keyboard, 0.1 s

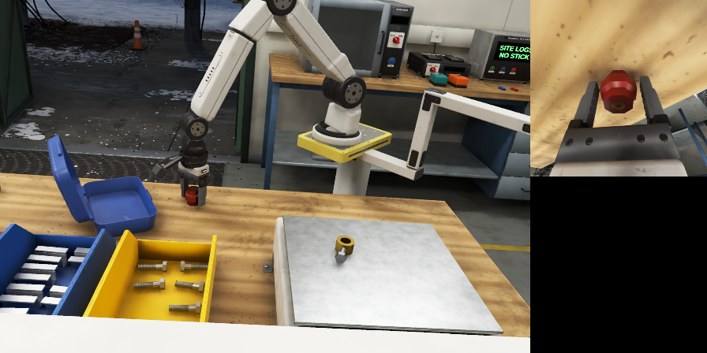R -138 541 986, 0 100 0, -78 0 63, 51. Camera 1441, 4 43 90, 100 -8 0

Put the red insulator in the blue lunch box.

> x51
